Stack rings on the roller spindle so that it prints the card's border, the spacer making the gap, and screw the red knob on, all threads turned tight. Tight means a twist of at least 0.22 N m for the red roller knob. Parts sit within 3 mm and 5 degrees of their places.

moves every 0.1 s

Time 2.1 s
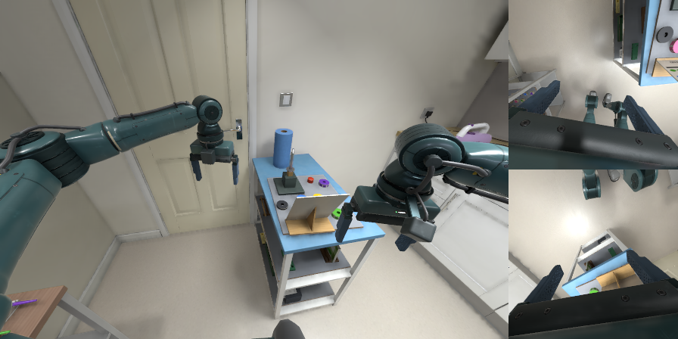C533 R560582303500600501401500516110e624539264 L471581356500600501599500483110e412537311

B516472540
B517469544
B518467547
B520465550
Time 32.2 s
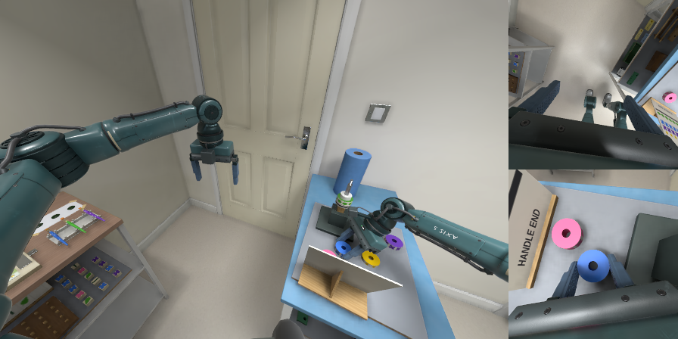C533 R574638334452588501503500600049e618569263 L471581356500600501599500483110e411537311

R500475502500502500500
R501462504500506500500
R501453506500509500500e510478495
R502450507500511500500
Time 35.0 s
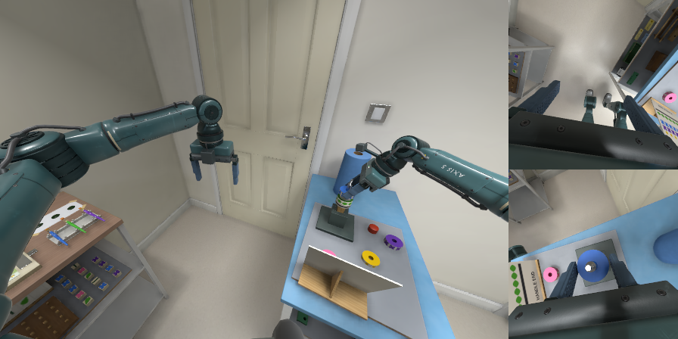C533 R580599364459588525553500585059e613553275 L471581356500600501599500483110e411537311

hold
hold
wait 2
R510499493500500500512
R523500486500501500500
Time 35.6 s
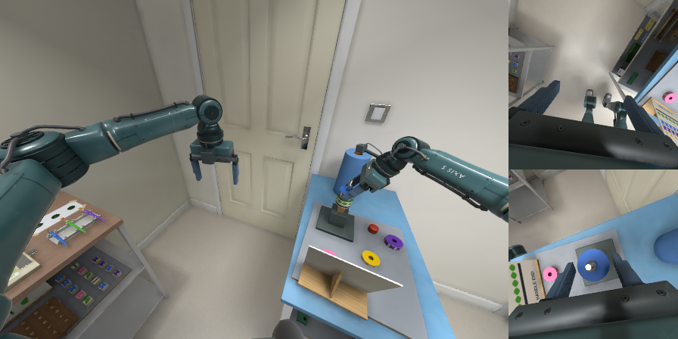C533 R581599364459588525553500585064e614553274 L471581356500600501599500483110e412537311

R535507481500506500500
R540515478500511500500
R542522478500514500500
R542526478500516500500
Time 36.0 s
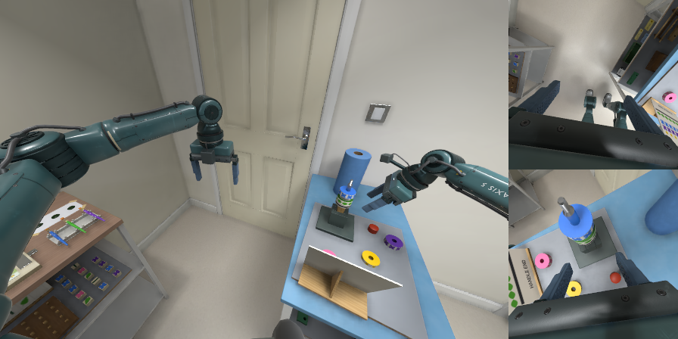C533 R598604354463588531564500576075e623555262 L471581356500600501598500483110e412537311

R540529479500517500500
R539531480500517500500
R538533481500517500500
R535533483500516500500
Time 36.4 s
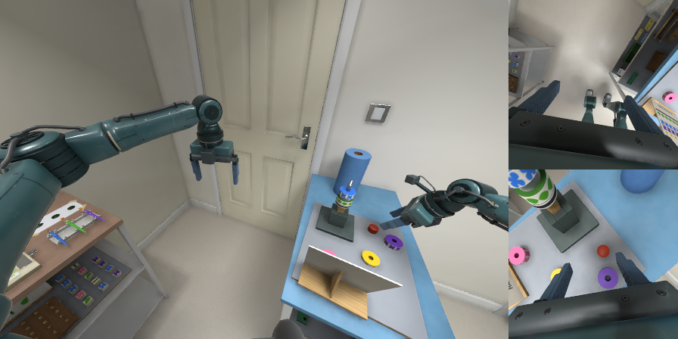C533 R615617346472588539582500558075e628558249 L471581356500600501599500483110e411537311

R527529486500512499500
R517523491500507499500
R508513496500503500500
hold
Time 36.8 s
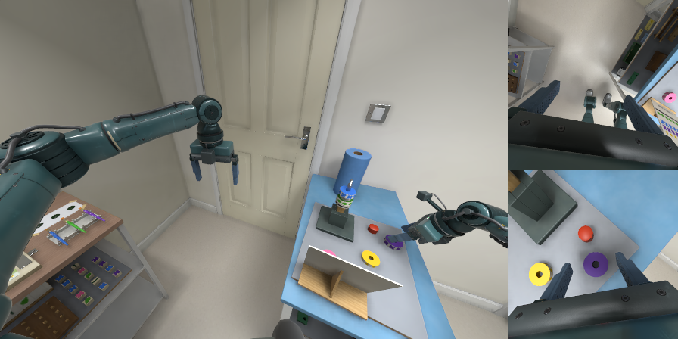C533 R623627342477588542588500547075e629560245 L471581356500600501599500483110e411537311

hold
hold
hold
R499511500500500500489
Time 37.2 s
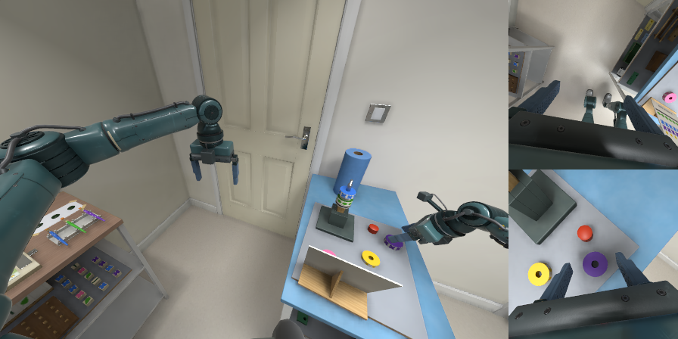C533 R623627342477588543588500547075e629560245 L471581356500600501599500483110e412537311

R499522500
R499525500
R499522500
R500513500
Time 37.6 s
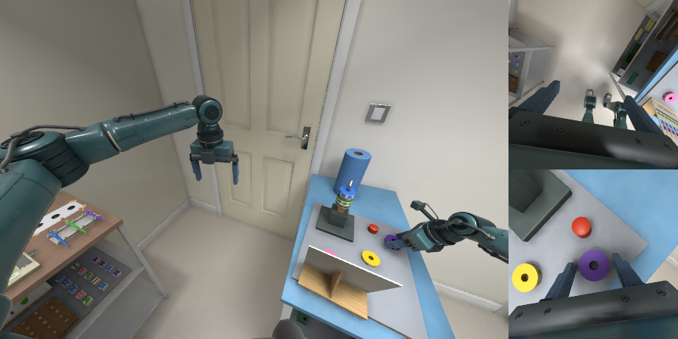C533 R623637341477588542588500547064e627564247 L471581356500600501598500483110e412537311

hold
hold
R501500500499500500482
hold
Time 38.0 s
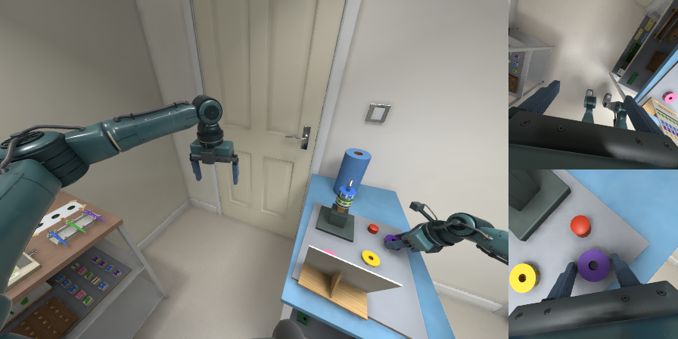C533 R623638342477588542588500547055e627564248 L471581356500600501598500483110e412537311

hold
hold
R499497500
R497486502
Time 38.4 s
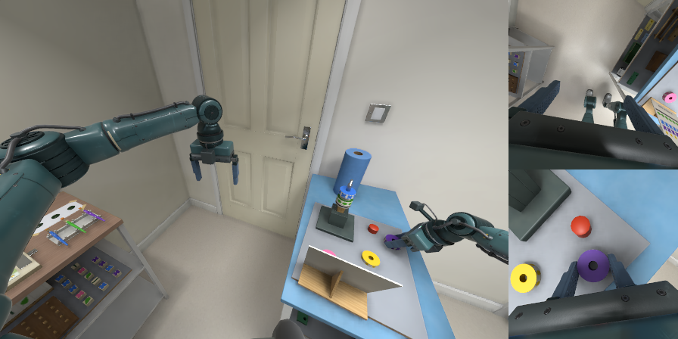C533 R623637342477588542588501547050e627564248 L471581356500600501599500483110e411537311

R495473503500498499500
R490461506500494500500
R484454508500491500500
R480450511500490500500e500484508
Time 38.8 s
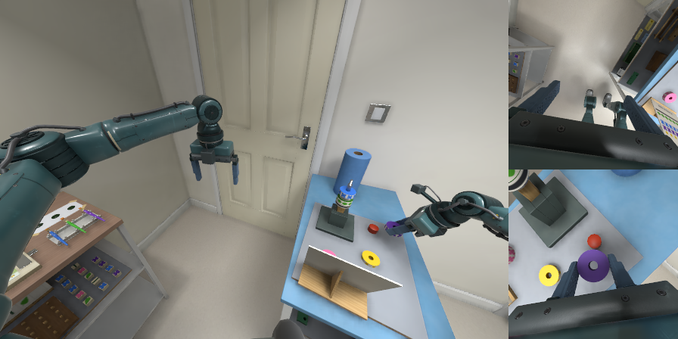C533 R619622344475588540584500554050e628559248 L471581356500600501599500483110e411537311

R478451511500489500500e499482511
R476453512500489501500
R475453514500489501500
R473455515500489500500
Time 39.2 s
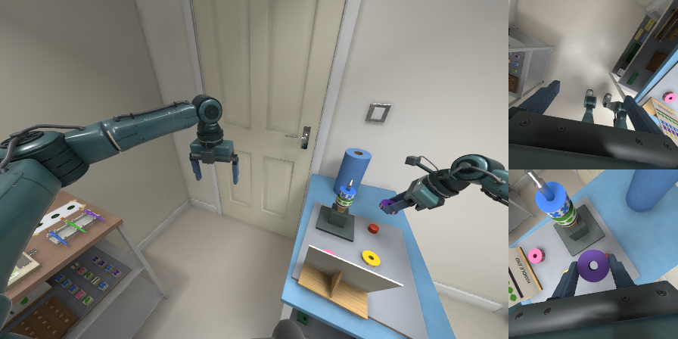C533 R609601349468588536575500567050e627552254 L471581356500600501599500483110e412537311

R471457516500489500500
R469459517500489500500
R467463518500489500500
R462470520500489500500
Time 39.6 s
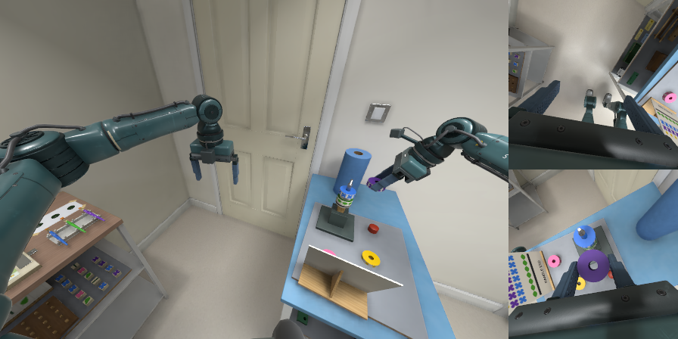C533 R596584356463588530562500578050e621547265 L471581356500600501599500483110e412537311

R460480522500490500500
R466494519500493500500
R475505514500496500500
R488507507
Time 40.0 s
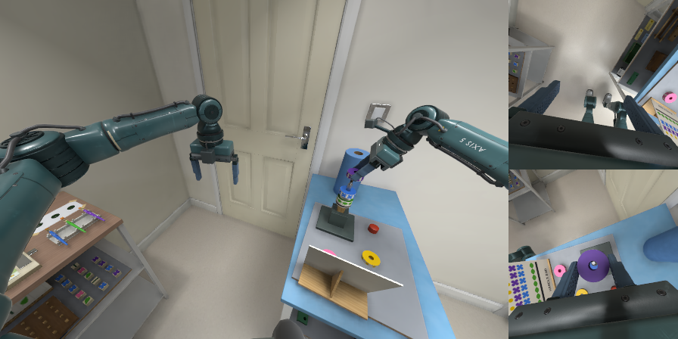C533 R581580364460588525553500585050e612545276 L471581356500600501598500483110e412537311

R496503502
hold
hold
R500509499
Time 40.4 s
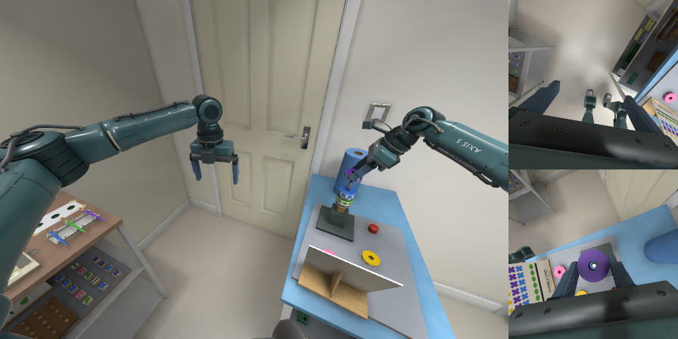C533 R580581364460588525553500585050e612545277 L471581356500600501598500483110e412537311

R500517498
R501523499
R500524500
R500522500
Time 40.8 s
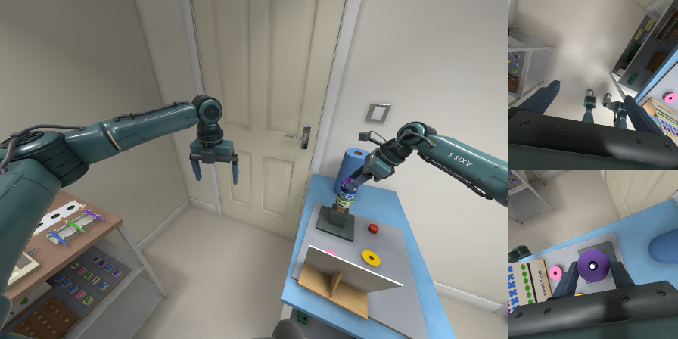C533 R580591364460588525553500585050e612549276 L471581356500600501599500483110e412537311

R500517499500500500513
R500509499
hold
hold
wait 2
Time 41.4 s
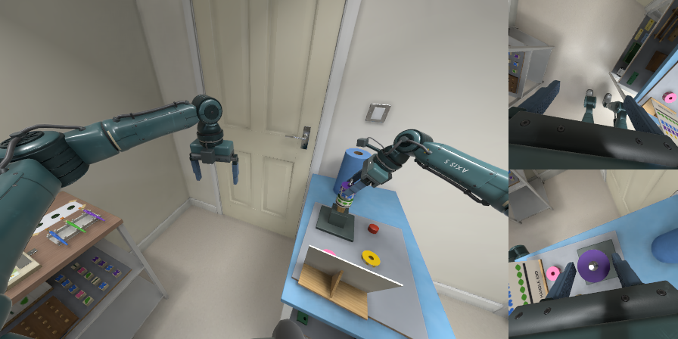C533 R580594363460588525553500585063e613551275 L471581356500600501599500483110e412537311

R510496493500500500512
R521493483500499500500
R528498471501497501500
R528509462500494501500
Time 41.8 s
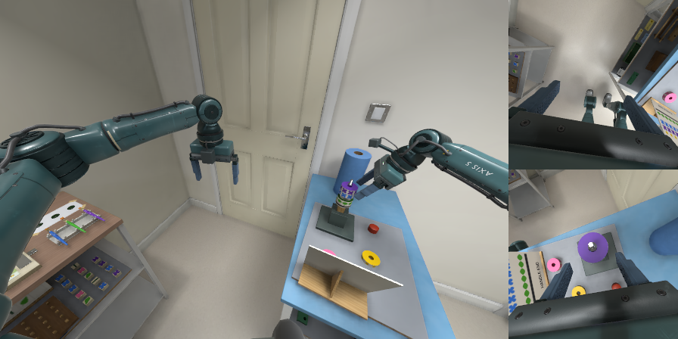C533 R586592359460588525552500585075e618551268 L471581356500600501598500483110e412537311

R522522459500492500500
R515531459500491500500
R508538461499491500500
R503542465499492500500
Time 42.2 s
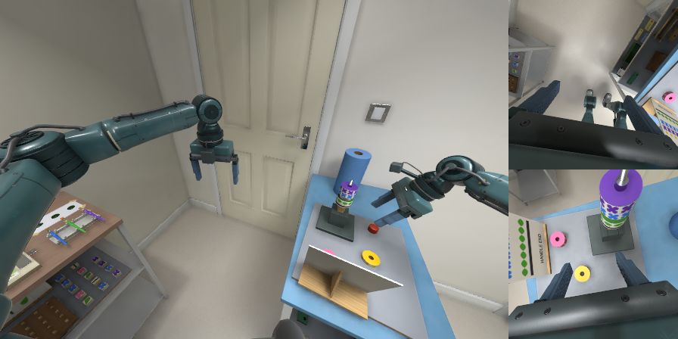C533 R595605340457588520541500591075e627555254 L471581356500600501598500483110e412537311

R499545468500492501500e507509480
R498544471500492501500
R498537479500494500500
R497529486499496500500
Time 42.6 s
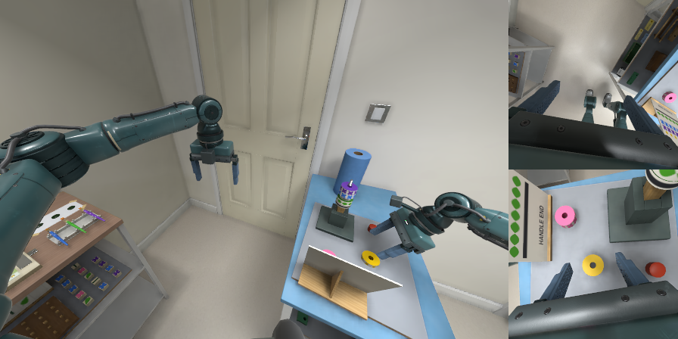C533 R594621329454588515532500595075e629560246 L471581356500600501598500483110e411537311

R498515494
hold
hold
R500500500
R500502500500500500489
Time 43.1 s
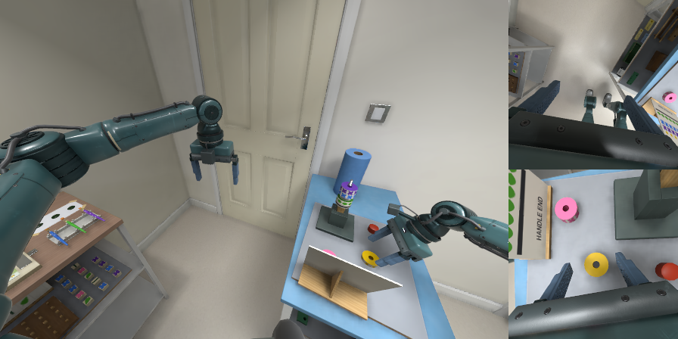C533 R594627326454588514529500596075e629561246 L471581356500600501599500483110e412537311

R500511500
R501521501
R501525501
R500522500
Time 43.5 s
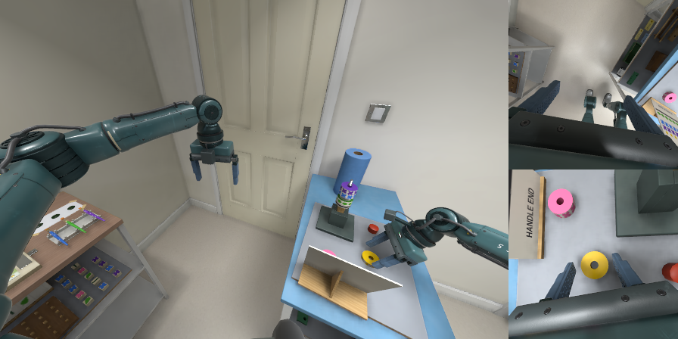C533 R594634327454588514529500596064e627564247 L471581356500600501599500483110e411537311

R499513500
R500505500
hold
R501500500500500499482
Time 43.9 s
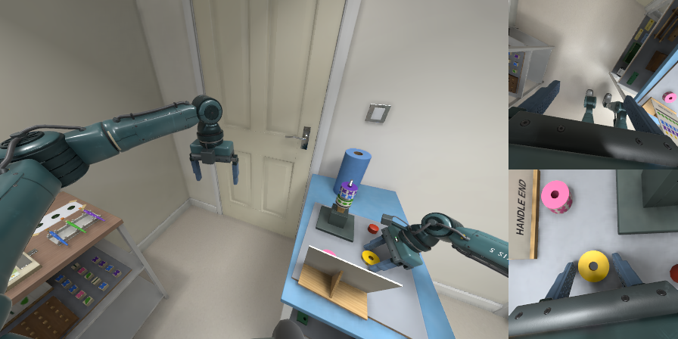C533 R594638327454588514529500596064e627565248 L471581356500600501599500483110e412537311

hold
R500499500
hold
R500498500
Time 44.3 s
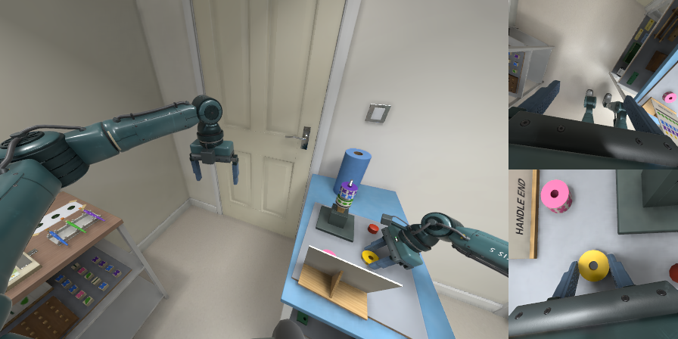C533 R594638327455588514529500596049e627565248 L471581356500600501599500483110e411537311

R499488502
R498475504
R497462508
R496454512
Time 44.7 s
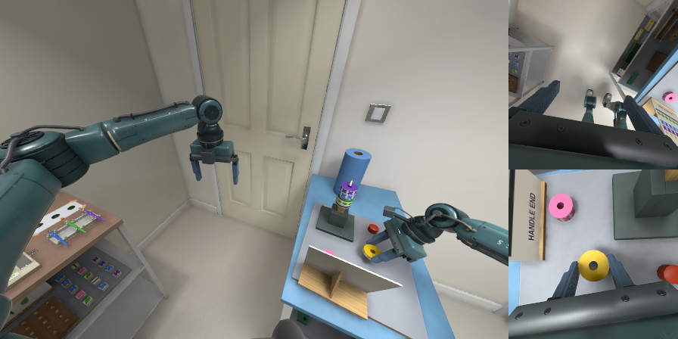C533 R593628328455588514529500596049e628562248 L471581356500600501599500483110e411537311

R494450516
R493451518
R493453519e496484516
R493453520
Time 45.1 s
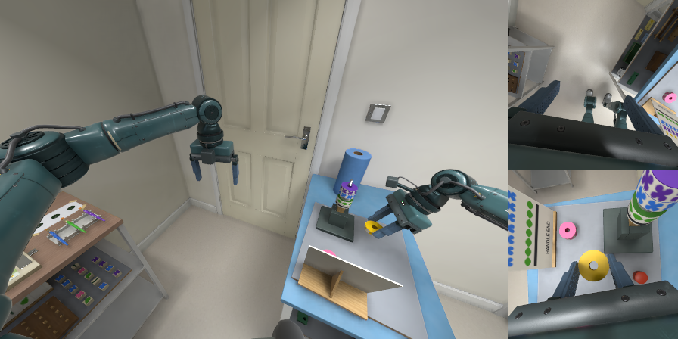C533 R591607335455588514529500596049e627556253 L471581356500600501599500483110e412537311

R492454523
R491455525
R490458528
R488461531
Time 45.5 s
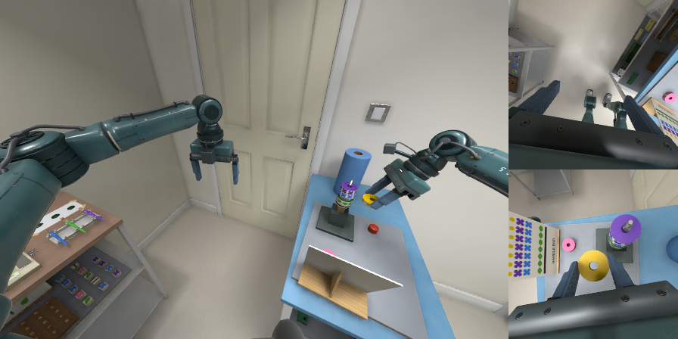C533 R587588346454588513529500596049e622550264 L471581356500600501599500483110e412537311

R487470536501500500500
R486480538
R488495532
R491505524
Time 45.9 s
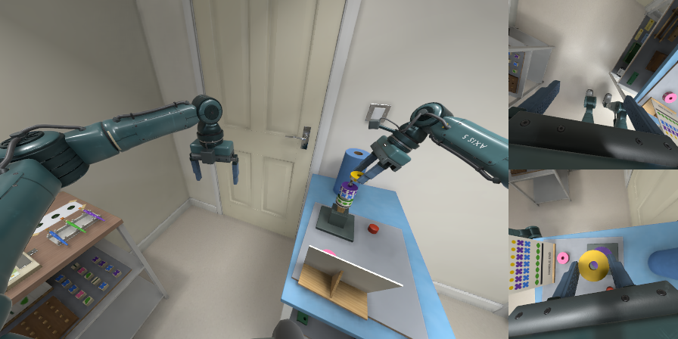C533 R582579359454588514529500596049e610545279 L471581356500600501599500483110e412537311

R496507513
hold
hold
hold
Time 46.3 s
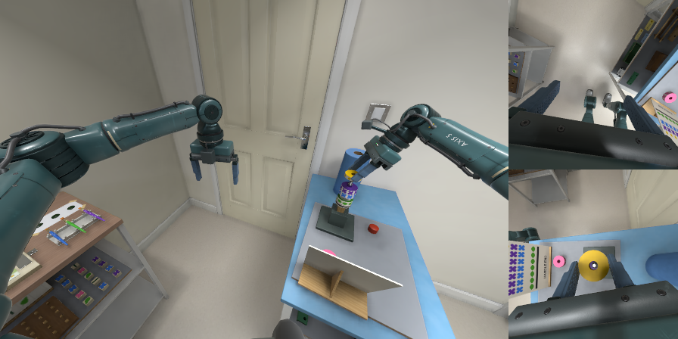C533 R580580364454588514529500596049e606545282 L471581356500600501598500483110e412537311

R500507499
R500513499
R501517499
R500516500
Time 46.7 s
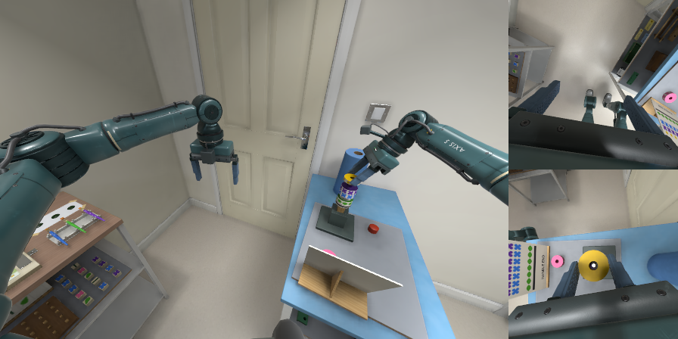C533 R580585363454588514529500596049e607547281 L471581356500600501598500483110e412537311

R500514500
R500510500500500500514
hold
R500502500
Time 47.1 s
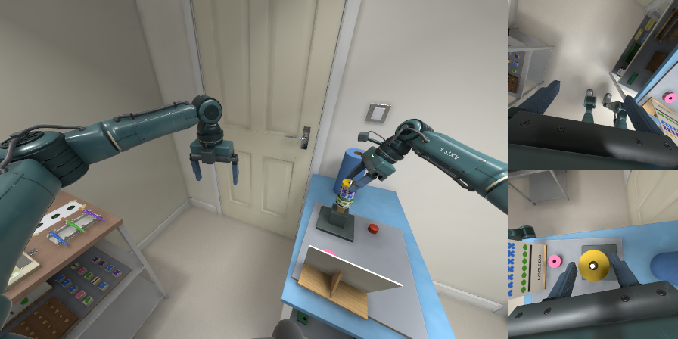C533 R580589363454588514529500596058e607549281 L471581356500600501599500483110e412537311

hold
hold
hold
R512501496500500500510
R524504493500501499500
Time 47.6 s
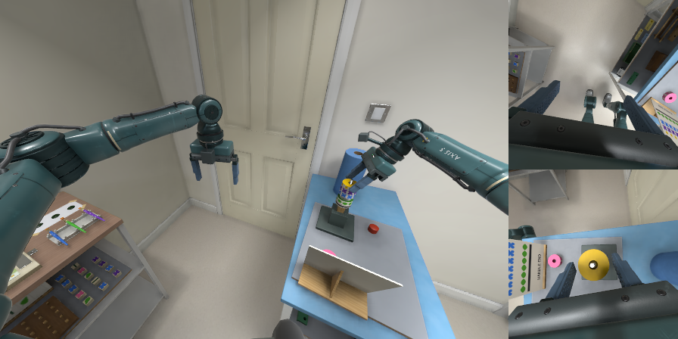C533 R582590363454588514529500596064e608549280 L471581356500600501599500483110e412537311

R534515491498503495500
R536527491496505490484
R534534491495507487500
R532537492494509485500
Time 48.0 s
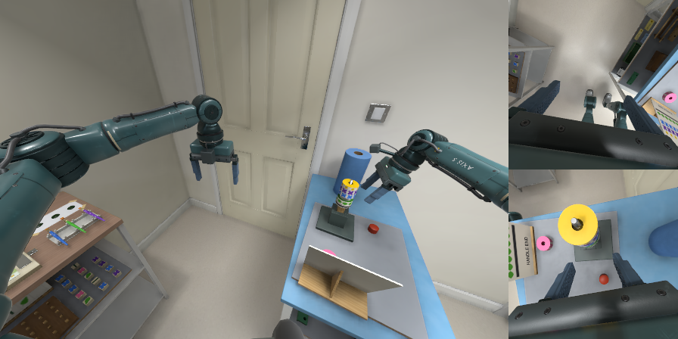C533 R595598360464592513534500594065e611551277 L471581356500600501599500483110e412537311

R530538493494509484500
R528538493493508485500
R526540493493508485500
R523539494493508486500
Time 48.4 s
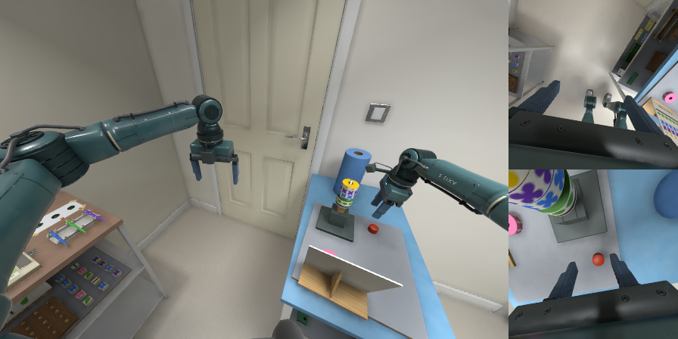C533 R609617356489599506547500588057e609555278 L471581356500600501599500483110e412537311

R518533495495506490500
R511524497497503494500
R505514499498502497500
hold
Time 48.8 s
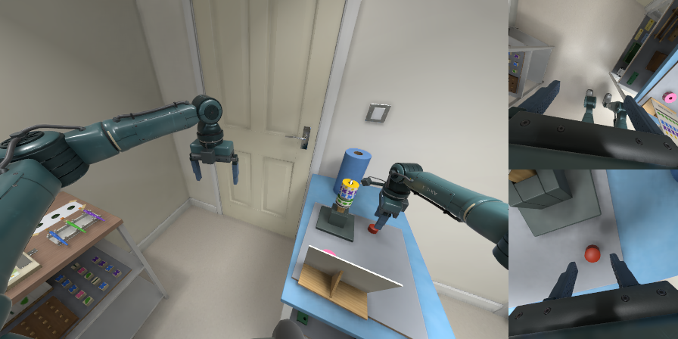C533 R614628355500600500553500585057e604559281 L471581356500600501599500483110e411537311

hold
hold
R500511499501496500489
R499522499500492500500
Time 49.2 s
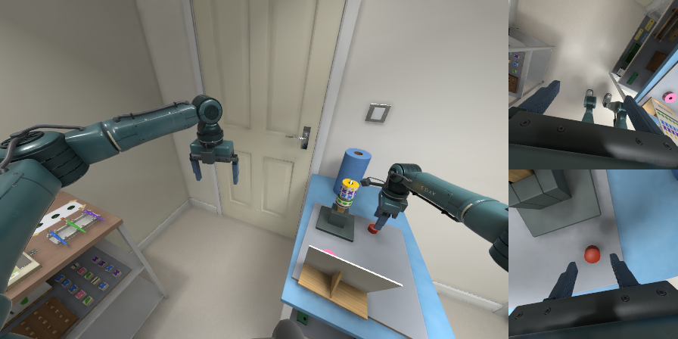C533 R614629355500600500551500586056e604559281 L471581356500600501599500483110e412537311

R499526499500493500500
R498521501500496500500
R499512501
R500504500
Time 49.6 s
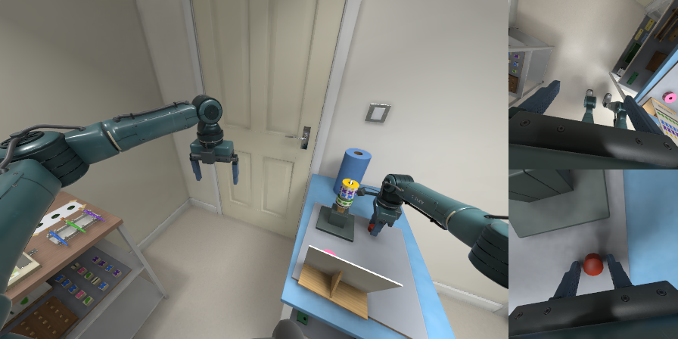C533 R613638355500600500545500589046e600564283 L471581356500600501599500483110e412537311

hold
R500500500500500500481
hold
R500500500
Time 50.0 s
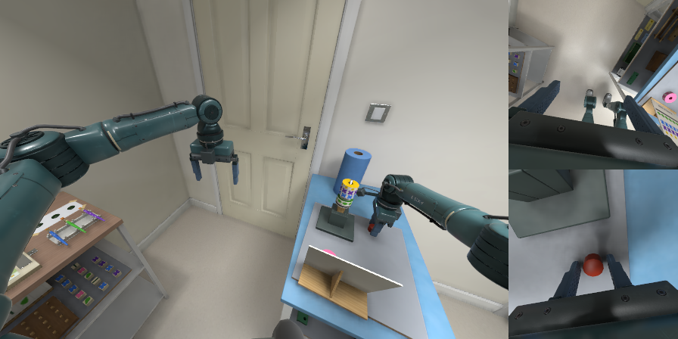C533 R613638355500600500545500589046e600564283 L471581356500600501598500483110e412537311

hold
hold
hold
hold
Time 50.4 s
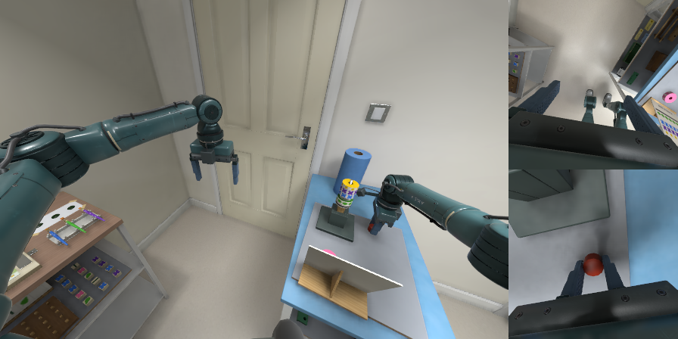C533 R614638355500600500545500589031e600564283 L471581356500600501599500483110e412537311

hold
R500498500500500500495
R502487500500498500500
R503473499500496500500
R501460497500490500500
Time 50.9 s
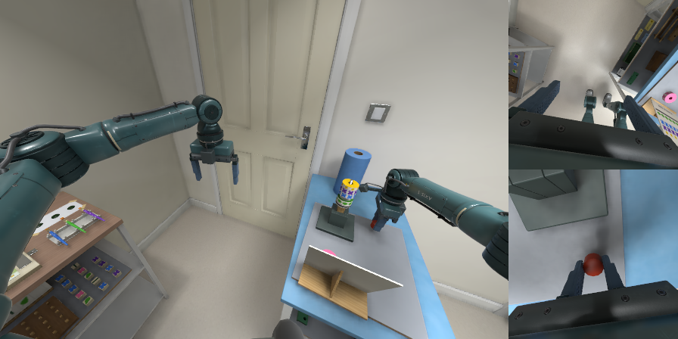C533 R614630354500600500541500591031e603561282 L471581356500600501599500483110e412537311

R497453497500485500500
R491450497500482500500
R487450498500481501500
R485451500499481501500
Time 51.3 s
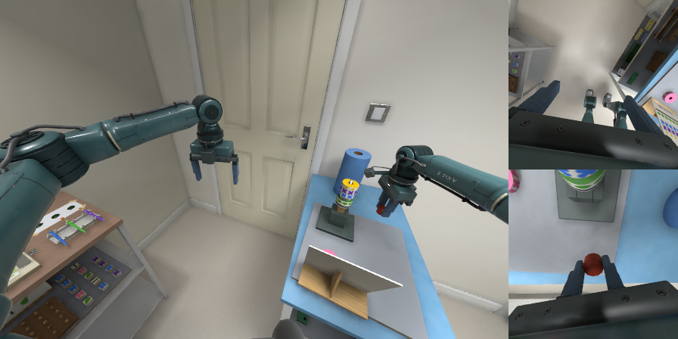C533 R610609353500600501515499599031e610551278 L471581356500600501599500483110e412537311

R483451502499481500500
R481452505500481500500e495475506 Le500499500
R480453507500481500500
R478455511499481500500
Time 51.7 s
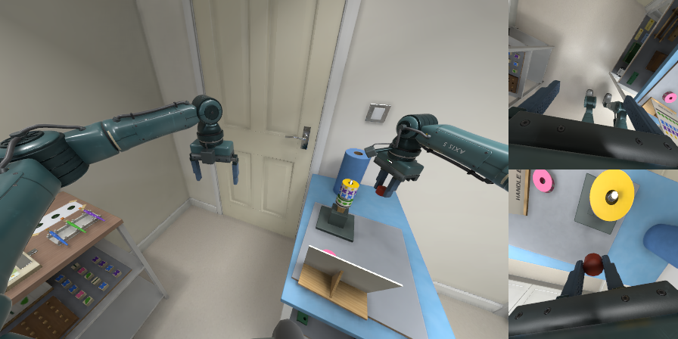C533 R603591355500600501490499600031e609541279 L471581356500600501599500483110e412537311

R475460514499481500500
R470471519500482500500
R467483522500483500500
R470497520500487500500
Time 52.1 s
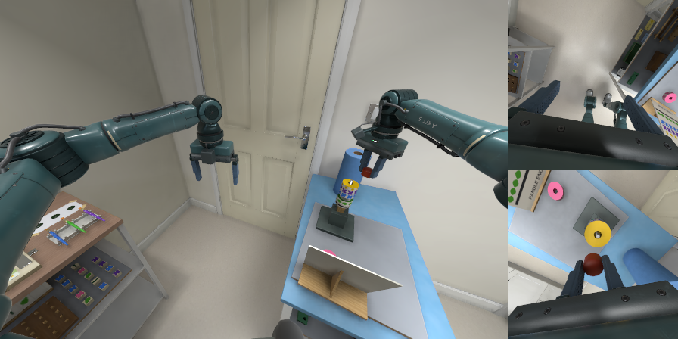C533 R589578363500600500461500592031e596535288 L471581356500600501599500483110e412537311

R477506515500489500500
R489507508500476500500
R497503503500460500500
R500500500500452500500
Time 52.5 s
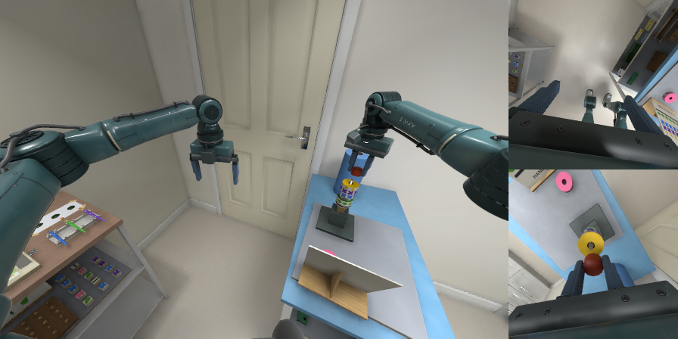C533 R585580366500600500426500568031e589535292 L471581356500600501598500483110e412537311

R500500500500449500500
R501500500499449500500
R500500500499453500500
R499500499500470500500
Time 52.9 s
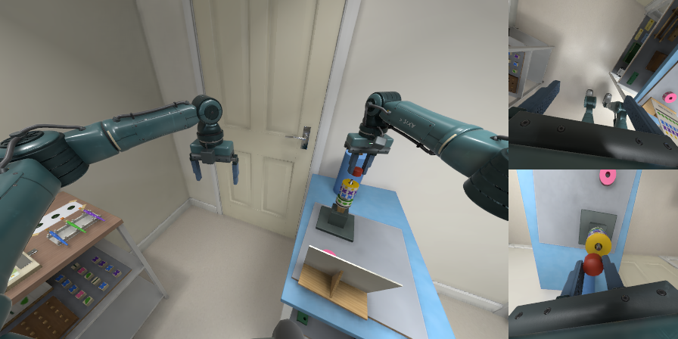C533 R585580366500600500400500504031e589535292 L471581356500600501598500483110e412537311

hold
R501500500
hold
hold
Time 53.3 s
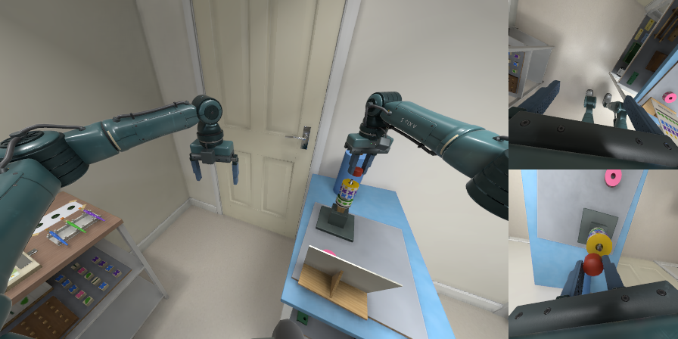C533 R585580366500600501400500501031e590536291 L471581356500600501599500483110e412537311

R493504494500499500500
R486508488
R490510490
R496511496499500501500
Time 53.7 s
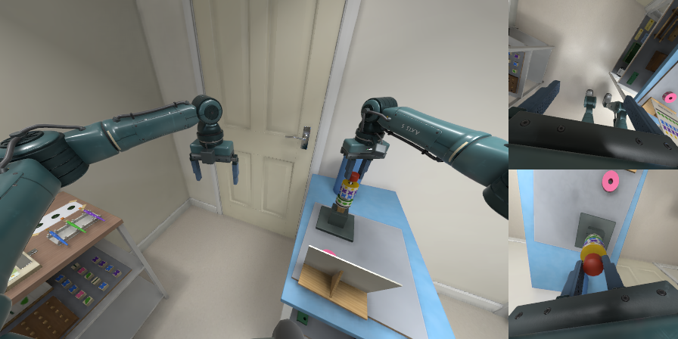C533 R581583363501600501400501500031e595537289 L471581356500600501599500483110e411537311

R499511500
R500509500
R500504500
hold
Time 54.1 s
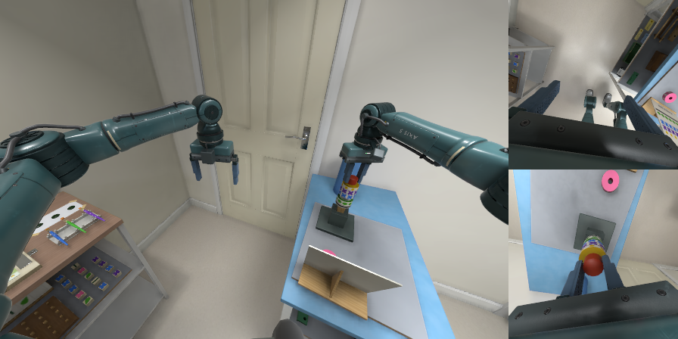C533 R581586363500600500400500500031e595539289 L471581356500600501599500483110e411537311

hold
R500502500500524500500
R500502500500547500500
R500502500500556500500
